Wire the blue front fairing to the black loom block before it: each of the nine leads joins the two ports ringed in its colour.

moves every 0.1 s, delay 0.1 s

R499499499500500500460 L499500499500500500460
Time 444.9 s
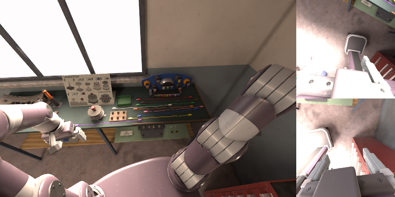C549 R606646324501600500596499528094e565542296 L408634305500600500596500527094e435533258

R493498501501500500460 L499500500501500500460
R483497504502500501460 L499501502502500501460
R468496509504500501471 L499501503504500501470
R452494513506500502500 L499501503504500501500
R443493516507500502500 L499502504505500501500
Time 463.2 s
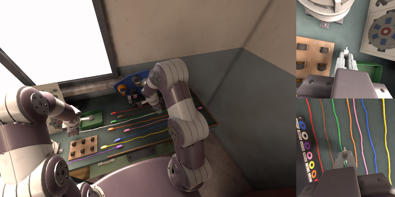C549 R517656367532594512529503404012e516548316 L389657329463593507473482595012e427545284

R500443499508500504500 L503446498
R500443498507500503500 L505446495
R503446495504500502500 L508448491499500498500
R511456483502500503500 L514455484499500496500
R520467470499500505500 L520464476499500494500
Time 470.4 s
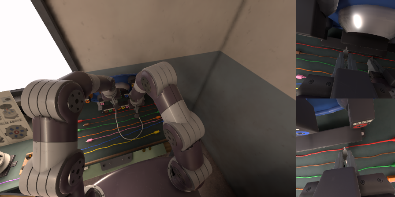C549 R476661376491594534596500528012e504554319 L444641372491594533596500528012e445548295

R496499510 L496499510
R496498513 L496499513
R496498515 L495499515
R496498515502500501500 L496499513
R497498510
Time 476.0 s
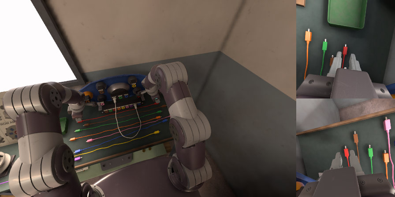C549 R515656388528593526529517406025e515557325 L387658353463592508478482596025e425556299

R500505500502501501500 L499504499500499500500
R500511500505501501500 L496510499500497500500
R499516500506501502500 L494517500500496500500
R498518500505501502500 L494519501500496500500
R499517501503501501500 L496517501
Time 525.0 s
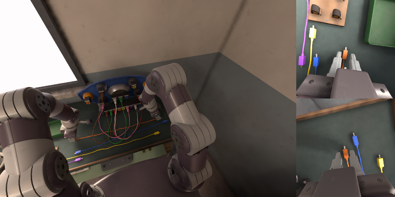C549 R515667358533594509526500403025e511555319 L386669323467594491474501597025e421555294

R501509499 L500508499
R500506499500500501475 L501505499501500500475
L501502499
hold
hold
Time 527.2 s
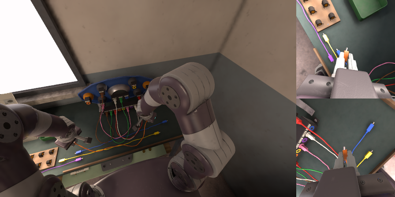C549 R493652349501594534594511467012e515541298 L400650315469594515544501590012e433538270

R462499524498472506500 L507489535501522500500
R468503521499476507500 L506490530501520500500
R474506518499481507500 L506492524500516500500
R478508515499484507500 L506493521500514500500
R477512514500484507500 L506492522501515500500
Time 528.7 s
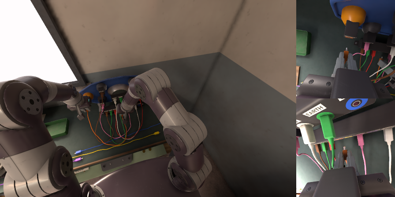C549 R451664363463590524592531526012e499558316 L407639357491594533596500527012e430542284

R497501499
R500500499
L501499499
hold
R500499500501500500500 L500499501
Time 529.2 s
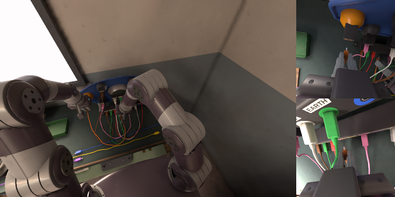C549 R450665363463589524591531526012e498559316 L407639357491594533596500527012e430542285

R497499505 L499499506501500500500
R495499510502499500500 L497498510
R496500511 L496499512
R497499511 L497499511
R497498511 L498499510
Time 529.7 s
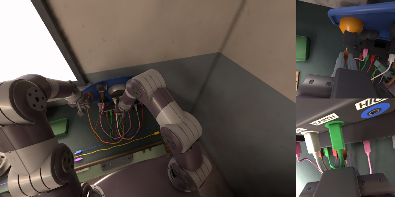C549 R448665367463589526591530527012e497560318 L405639362491594533596500527012e429544288

R497498511 L498498510501499501500
R496499512 L497499512
R496499515 L496499515
R495500518 L495499518
R495500518 L495499517
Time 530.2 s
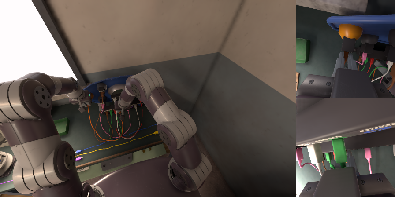C548 R447664372463590524591530527012e495562324 L404639367491594531596500527012e427547294

R495500517 L495499518503500501500
R495500516 L495499516
R496500511 L496499512
R497500506 L498500507
R499500501 L500500502
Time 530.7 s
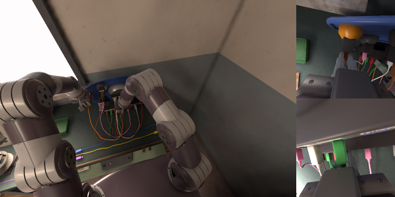C548 R447664372463590524591530527012e495562324 L404639367491595531596500527012e427547295

R501501498 L501500498
R501501498 L501500498
hold
hold
R501499499 B500500500
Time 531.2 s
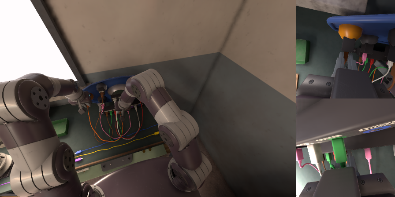C549 R447665370462589526591531527012e496561320 L405639365490594534596500528012e428545290

hold
hold
hold
R501499499500500500510 L501500499500500500510
R501499499500500500505 L501500499500500500507
hold
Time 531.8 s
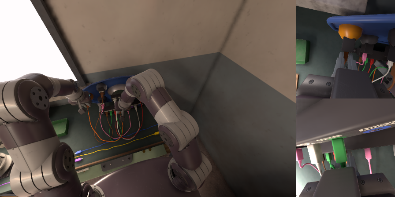C549 R447665369463589526591530527022e497561320 L405639364490594534596500528020e428545290

hold
R501498499 L501498499
R504492496 L502491496
R508486493 L503483492
R516483491 L502480487500496500500
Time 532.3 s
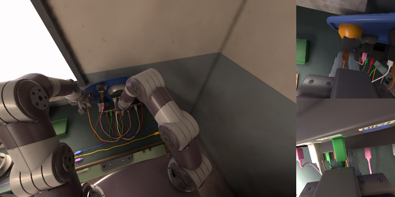C549 R448664369463589526591530527017e497560319 L405638364490594534596500527019e429544289

R525484491499500500500 L501483483500491500500
R539485492499501499500 L499491478500484500500
R551486492499503498508 L498499473499478500506
R546488491499507496500 L498502475499479500500
R534489490499511495500 L498503480500483500500
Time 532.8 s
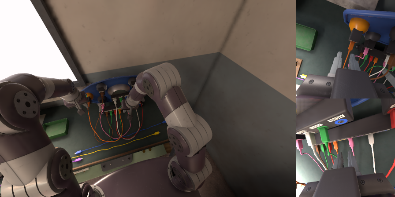C549 R466655364465590526592529524025e510549312 L404633353483594530586500550025e432539279

R524489490500514494500 L497503484500485500500
R521490490500514494500 L497505484500486500500
R521494490500514494500 L498506483500486500500
R523498490500515494500 L499508482499486500500
R523499490501516495500 L499509482499485500500
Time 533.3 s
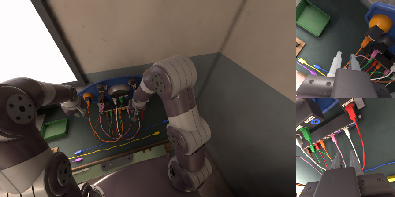C549 R478650359480593532598520501025e512541306 L403635345476594525570499571025e433538277

R526500492501518495500 L499511480500483501500
R532503492501523494500 L498515474500479501500
R536506493500526494500 L498518470500475500500
R538507492499528494500 L498519469500473500500
R538507492498528493500 L498519469500473500500
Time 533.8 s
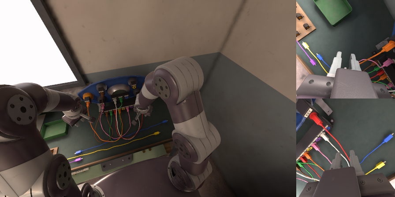C549 R493652356502593536593512464025e513542303 L402643332468594514540500592025e433538278

R538507491497528493500 L498519469500473500500
R537507492496528495500 L498518469500474500500
R537507493496528496500 L499519468500474500500
R537507496497528497500 L499519468500474500500
R535507499498529498500 L499519468500473500500
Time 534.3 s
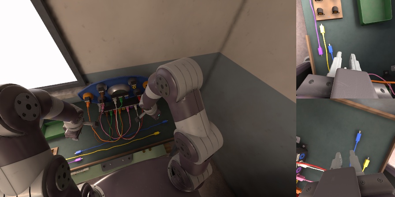C549 R512656352525594523565501424025e515544307 L400654316466594498494500600025e431541281

R530506501500526499500 L499517472500476500500
R523505501500520500500 L500513478500482500500
R515503500500512500500 L501507486500489501500
L501502493
R502499499 L501500498500499500500
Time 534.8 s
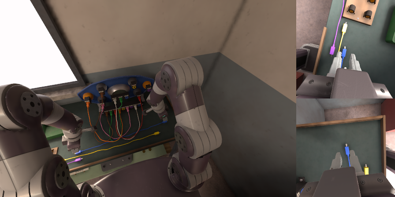C549 R525659352532594512535500406025e518546312 L400661305468594487462500593025e429543284

L500499499
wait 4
R500500499
hold
hold
hold
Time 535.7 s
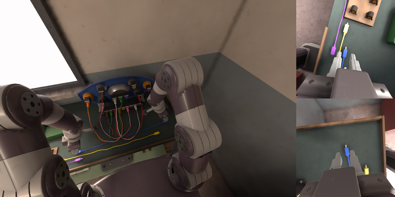C549 R525659352532594512535500406025e518546312 L400661305468594487462500593025e429543284

R501505498 L500505499500501500500
R501511497 L500512499500503500500
R502517497 L500517499500503500500
R501519498 L501519499500503500500
R501517499 L501517499e495512514
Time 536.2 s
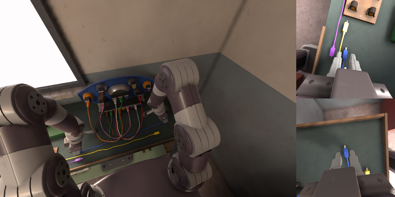C549 R525665352532594512535500406025e517550316 L400667305468594488466500594025e427548289

R501513499 L501513499e496508511
R501508499 L500508500e497505508
R500504499500500500475 L500504500501500500475e498504504
R500501499 L500501499
hold
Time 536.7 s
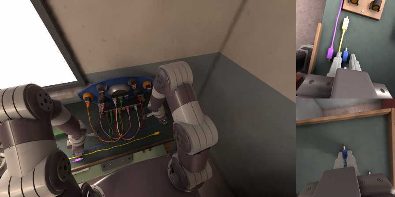C549 R525670352532594512535500406012e516553319 L400672305468594489466500594025e425550292

hold
hold
hold
L500500500
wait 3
R500489497 L501489500500501500500
